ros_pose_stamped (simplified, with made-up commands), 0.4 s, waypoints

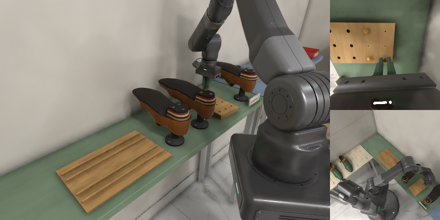R 225 -551 52, 0 0 -100, 78 -62 0, 10. Camera 305 464 519, 10 -86 -50, -99 -12 0
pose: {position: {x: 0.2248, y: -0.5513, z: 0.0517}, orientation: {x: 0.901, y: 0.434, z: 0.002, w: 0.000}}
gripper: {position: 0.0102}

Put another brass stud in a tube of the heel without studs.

pose: {position: {x: 0.2347, y: -0.5211, z: 0.1158}, orientation: {x: 0.901, y: 0.434, z: 0.002, w: 0.000}}
gripper: {position: 0.0003}
